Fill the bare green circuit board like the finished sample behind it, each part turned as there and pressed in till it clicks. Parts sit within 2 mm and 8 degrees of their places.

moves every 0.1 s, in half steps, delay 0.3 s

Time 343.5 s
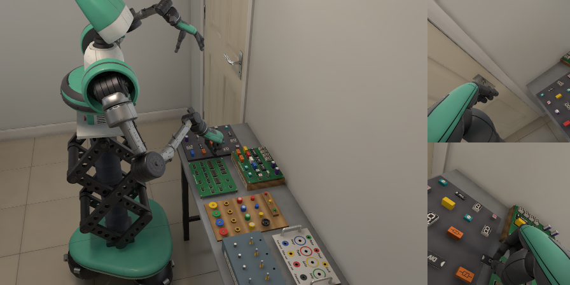C536 R509767602501600504597498525000t515540622i517553623m506545563r490543556l478542551e451722517 L478680678501600500404501473096t515512623i521394624m504394625r487393622l472396602e402667730

R494510472e490482474
R496510486
R500504496500500502500
hold
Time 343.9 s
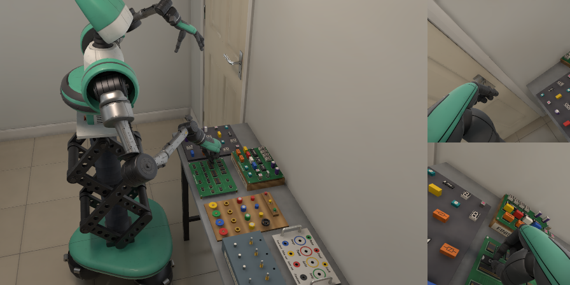C536 R506769591501600508598498522000t515540622i517553623m506545563r490543556l478542551e446715505 L478680678501600500404501473096t515512623i521394624m504394625r487393622l472396602e402667730

hold
hold
R498502496502502502500
R498506494504504504500
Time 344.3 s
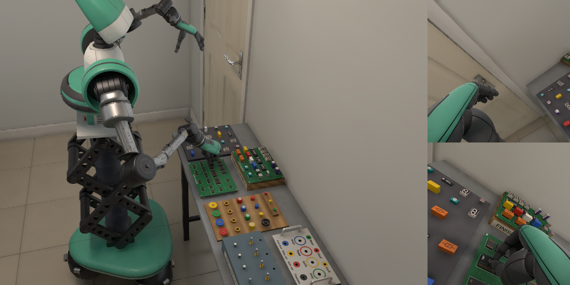C536 R506770590500600509598498522000t515540622i517553623m506545563r490543556l478542551e445714503 L478680678501600500404501473096t515512623i521394624m504394625r487393622l472396602e402667730

R498508496
R500508498
R500506500
R500506500
hold
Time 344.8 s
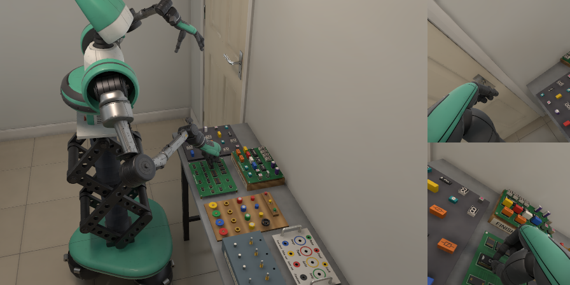C536 R506771589498599510598500520000t515540622i517553623m506545563r490543556l478542551e444714503 L478680678501600500404501473096t515512623i521394624m504394625r487393622l472396602e402667730

hold
R500510498
R498516498
R498522498
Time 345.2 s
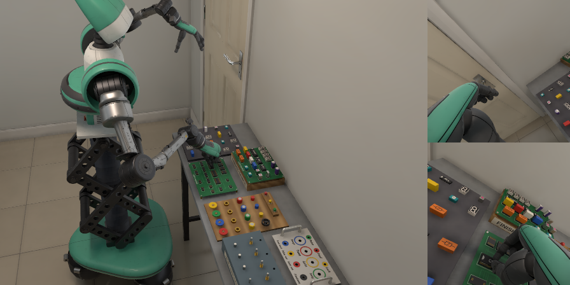C536 R506772589498599510598500520000t515540622i517553623m506545563r490543556l478542551e444714503 L478680678501600500404501473096t515512623i521394624m504394625r487393622l472396602e402667730

R498530498500500502500
R498532496
R498534496
hold
